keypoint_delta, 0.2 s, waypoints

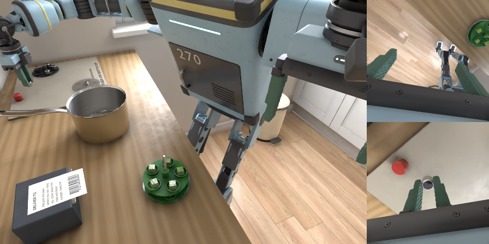R -616 442 790, 0 100 0, -5 0 100, 21. L 172 203 226, 0 100 0, -74 0 67, 110. Base. Camera 506, -1 64 77, 100 1 0

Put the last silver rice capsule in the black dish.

R482501547500500504500500495 L500500500 B500500500
